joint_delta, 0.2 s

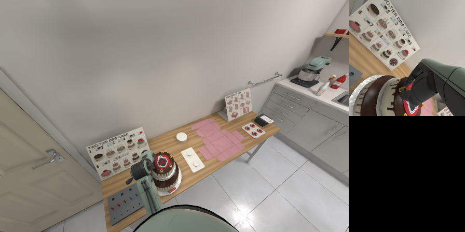R joints -42 -4 122 -20 -82 -4, 460 243 1041, 20 -28 -94, 82 58 0, 2, tips 20 41 149, 21 71 150, 8 53 83, -13 50 73. Torso joints 829. Base. Head 13 42. Camera 112 19 1816, 72 17 -67, 22 -97 0

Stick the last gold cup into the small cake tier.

R501497492500511503498t500503499i501496499m500500500r500500500 B500500500 E500500
